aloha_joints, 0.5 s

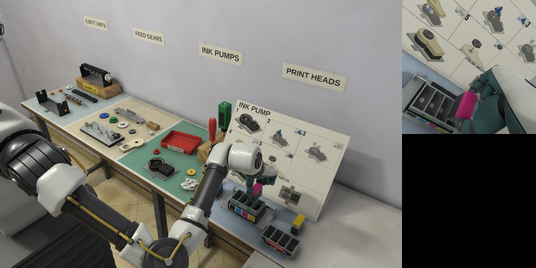R joints 18 54 105 50 -77 13, 500 -464 125, 1 -1 -100, 100 -1 1, 27, tips 15 17 124, 14 73 125, 6 44 63, -10 41 57, -22 41 52. Torso joints 343. Base. Camera -151 -775 803, 64 53 -55, 63 -78 -2
[0.309, 0.950, 1.827, 0.869, -1.346, 0.223, 0.28, 0.015, 0.017, 0.124, 0.014, 0.073, 0.125, 0.006, 0.044, 0.063, -0.010, 0.041, 0.057, -0.022, 0.041, 0.052, 0.343, 0.000, 0.000, 0.000]

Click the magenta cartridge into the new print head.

[0.277, 0.920, 1.855, 0.836, -1.342, 0.243, 0.12, 0.020, 0.061, 0.108, 0.022, 0.030, 0.106, 0.006, 0.044, 0.063, -0.010, 0.042, 0.056, -0.021, 0.041, 0.052, 0.343, 0.000, 0.000, 0.000]
